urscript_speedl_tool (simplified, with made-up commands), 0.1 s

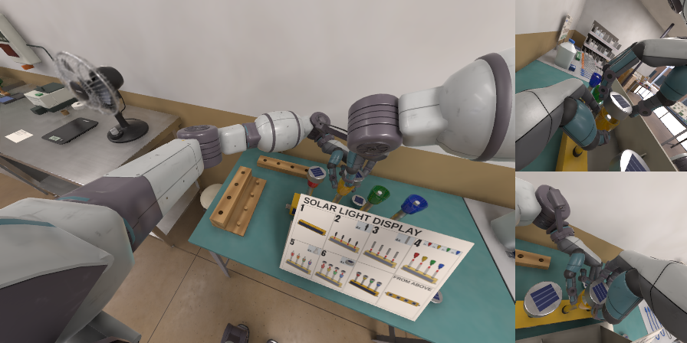R 298 400 335, 8 99 -9, 76 0 65, 47, tips 21 25 153, 34 95 155, 9 90 154. L 294 468 351, -21 44 -87, -97 0 24, 21, tips 21 -30 153, 22 -86 154, 9 -56 79. Base. Camera 691, 0 75 66, 100 0 0

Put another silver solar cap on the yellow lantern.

right: speedl(in_tool([0.010, -0.008, 0.034, 0.00, 0.00, 0.00]), a=5)
right: rq_move(186)
right: set_thumb([0.000, 0.000, 0.000])
right: set_index([0.000, 0.000, 0.000])
right: set_middle([0.000, 0.000, 0.000])
left: speedl(in_tool([0.000, 0.000, 0.000, 0.00, 0.00, 0.00]), a=5)
left: rq_move(243)
left: set_thumb([0.000, 0.000, 0.000])
left: set_index([0.000, 0.000, 0.000])
left: set_middle([0.000, 0.000, 0.000])
set_base([0.000, 0.000, 0.00])
